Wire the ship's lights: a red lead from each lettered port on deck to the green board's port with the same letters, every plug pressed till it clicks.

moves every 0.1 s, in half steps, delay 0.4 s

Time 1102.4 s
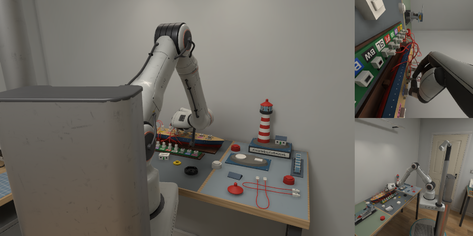C517 R508613570523558578411480540000t522553655i526580657m509564588r486562579l468559572e497497452

hold
hold
R496504498500498494500
R496502498499496488500
R494500498499496482500
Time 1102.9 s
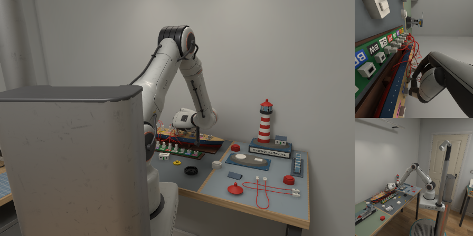C517 R508613570517558580408480534000t522553655i526580657m509564588r486562579l468559572e499498452

R494502498500496478500
R494502498501496484500
R496504498
R496506500
hold
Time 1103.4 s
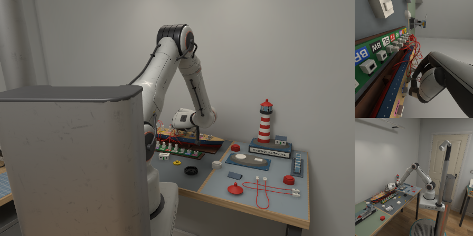C517 R507613570520557580406488532000t522553655i526580657m509564588r486562579l468559572e497497452

hold
R498508500
R498510500
R496512498
hold
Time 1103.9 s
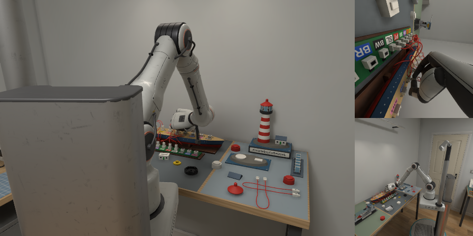C517 R507613570522555581405494530000t522553655i526580657m509564588r486562579l468559572e496496451

R496514500
R496516500
hold
hold
hold
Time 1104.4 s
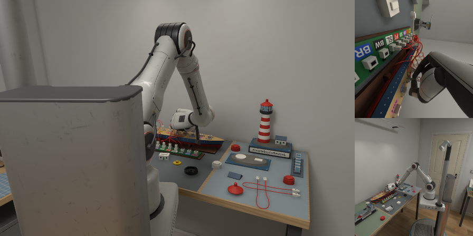C517 R507613570522555581405494530000t522553655i526580657m509564588r486562579l468559572e496496451

hold
hold
hold
R498510500
R498512500
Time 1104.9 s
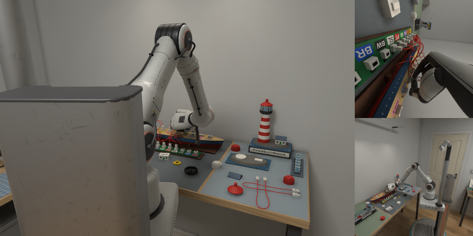C517 R507614570522555581405494530000t521553655i526580657m509564588r486562579l468559572e496497452

R498514500
R498516500
R498518500
hold
R498520500
hold
hold
hold
R498522502
R498524502
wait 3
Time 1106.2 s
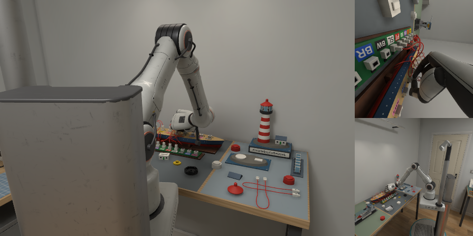C517 R507614570522555581405494530000t521553655i526580657m509564588r486562579l468559572e497497452

hold
R498514500t507524487i505477486m500500502r500499501l501500501
R500504500t505513493i502488493m500499507r500497506l501500504
R500502500t504499498i500501498m500496512r500497511l501499507
Rt503494500i499507500m499498513r500497511l501498506
Rt503494500i499508500l501498504
R498498498500502500500t502494501i499507501m499502505r500500503l500499502
R500488502492508503500t501498501i500501500m500501502r500500502l500500502
